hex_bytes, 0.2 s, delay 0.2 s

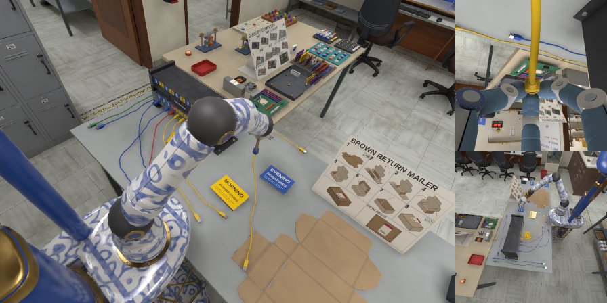R 204 711 721, 20 73 66, -74 -33 58, 5, tips 0 -13 145, 12 8 145, -4 2 146. Base. Camera 944, 6 77 64, 100 -8 0

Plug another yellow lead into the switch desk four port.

89F95A60C83676188CFFF800800800800800800800800800800800800
